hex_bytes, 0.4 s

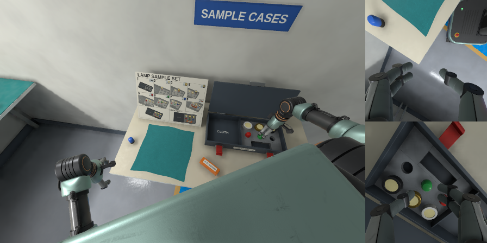R 466 713 388, 0 100 0, -81 0 -59, 45, tips 0 -32 145, 12 31 147, -12 31 147. L -347 682 155, -6 99 14, 34 15 -93, 53, tips 0 36 146, 12 -35 146, -12 -35 146. Base. Head -20 57. Camera 808, 0 84 54, 100 0 0

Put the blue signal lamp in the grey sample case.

8037F7807800800800A2880080080080080080080080080080B8037FB80080080092680080080080080080080080080080084083D800800
